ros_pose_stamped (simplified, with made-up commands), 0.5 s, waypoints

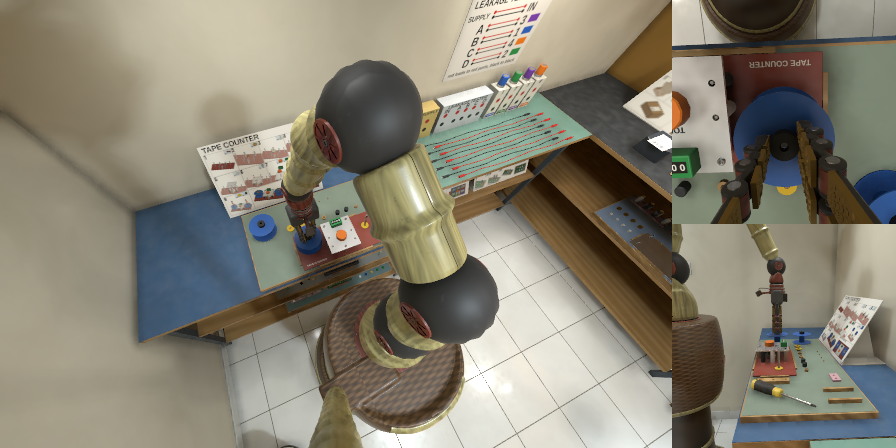R 441 58 924, 0 0 -100, 10 100 0, 25. Camera 35 161 1728, 43 -23 -87, -47 -88 0
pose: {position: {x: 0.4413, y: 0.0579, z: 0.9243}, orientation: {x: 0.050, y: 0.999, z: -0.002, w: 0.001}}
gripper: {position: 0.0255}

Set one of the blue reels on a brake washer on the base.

pose: {position: {x: 0.4413, y: 0.0576, z: 0.9017}, orientation: {x: 0.050, y: 0.999, z: -0.001, w: 0.002}}
gripper: {position: 0.0000}
